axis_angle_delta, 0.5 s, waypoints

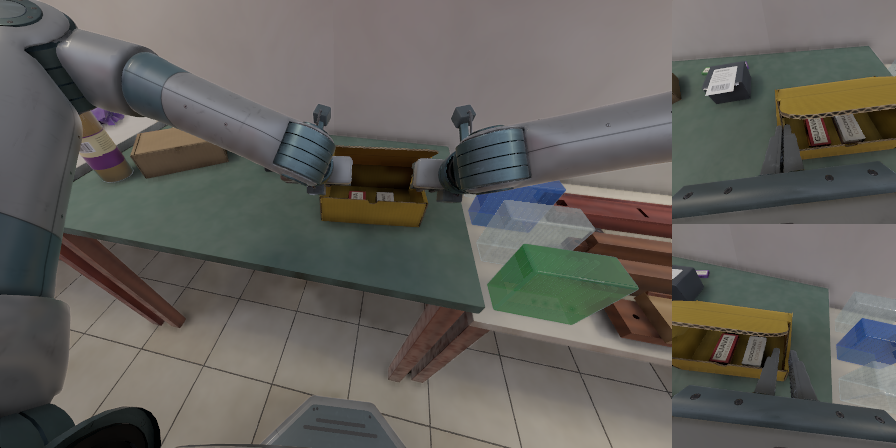R 604 -159 130, 72 0 -69, -1 -100 -1, 18. L 615 81 120, 72 0 -69, 1 -100 1, 2. Base. Head 6 46. Camera 136 8 469, 69 7 -72, 10 -100 0

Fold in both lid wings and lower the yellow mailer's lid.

right position: -1.8 -4.3 5.6; rotation: -0.49 0.59 0.64 12.0; gripper: 1.9
left position: -0.1 -0.1 0.0; rotation: -0.60 0.73 -0.33 0.2; gripper: 0.0
base: 0.0 0.0 0.0
head: -0.1 0.0
